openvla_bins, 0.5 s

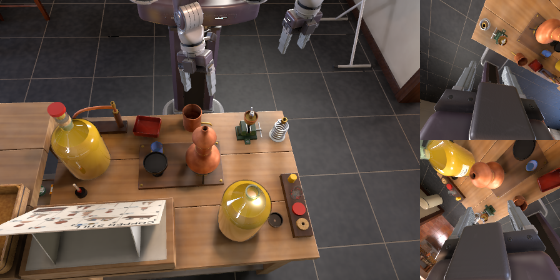R -33 -163 927, 11 74 66, -89 -22 39, 77. L 260 -299 934, -6 50 86, -92 31 -25, 61. Base. Camera 1813, 6 -51 -86

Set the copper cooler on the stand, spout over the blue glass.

117 131 196 154 168 181 255 128 128 128 128 128 128 165 128 128 128
